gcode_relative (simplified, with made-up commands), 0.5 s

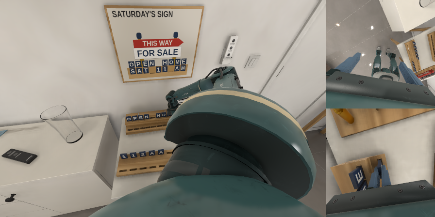R 298 -594 68, -12 -11 -99, -67 74 0, 7. L 383 164 541, 0 0 -100, 0 -100 0, 110. Base. Head -58 40. Camera 74 -72 649, 41 -65 -64, -85 -53 0

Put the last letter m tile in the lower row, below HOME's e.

T1 G91 G1 X-3.9 Y-2.5 Z-8.6 A4.3 B-4.9 C-0.2 S0.0
